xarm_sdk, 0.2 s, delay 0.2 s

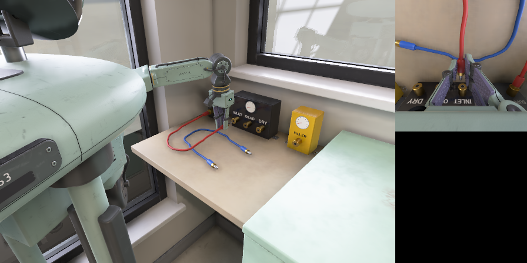R 778 -115 59, 7 -3 -100, 39 92 0, 14. Base. Camera -79 -386 519, 80 36 -48, 39 -92 -5
arm.set_servo_cartesian([777.9, -115.2, 58.8, -179.8, 4.3, 157.1])
arm.set_gripper_position(102)
base.move(0.0, 0.0, 0.0)

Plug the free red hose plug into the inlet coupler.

arm.set_servo_cartesian([790.9, -116.2, 56.7, -179.8, 4.3, 157.0])
arm.set_gripper_position(0)
base.move(0.0, -0.1, 0.0)
